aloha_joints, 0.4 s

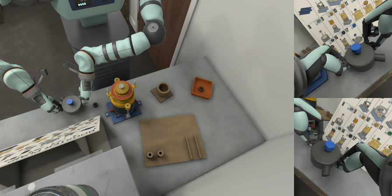R joints 68 92 -101 126 16 -24 114, 406 -285 56, -3 33 -95, 100 9 0, 4, tips 14 26 104, 13 49 105, 6 37 54. L joints 84 8 -91 92 53 -82 142, 407 -184 57, -4 -32 -95, -99 10 0, 2, tips 15 -29 104, 13 -50 105, 5 -38 53. Torso joints 228. Base. Camera 803 -100 760, -38 25 -89, 40 91 8
[1.475, 0.135, -1.593, 1.606, 0.929, -1.424, 2.484, 0.02, 0.015, -0.029, 0.104, 0.013, -0.050, 0.105, 0.005, -0.038, 0.053, 1.189, 1.601, -1.770, 2.195, 0.274, -0.426, 1.991, 0.04, 0.014, 0.026, 0.104, 0.013, 0.049, 0.105, 0.006, 0.037, 0.054, 0.228, 0.000, 0.000, 0.000]

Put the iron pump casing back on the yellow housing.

[1.553, 0.186, -1.526, 1.697, 1.048, -1.502, 2.492, 0.00, 0.016, -0.053, 0.092, 0.018, -0.026, 0.093, 0.005, -0.038, 0.053, 1.414, 1.698, -1.891, 2.279, 0.531, -0.425, 1.799, 0.00, 0.015, 0.051, 0.094, 0.018, 0.024, 0.093, 0.006, 0.038, 0.053, 0.229, 0.000, 0.000, 0.000]
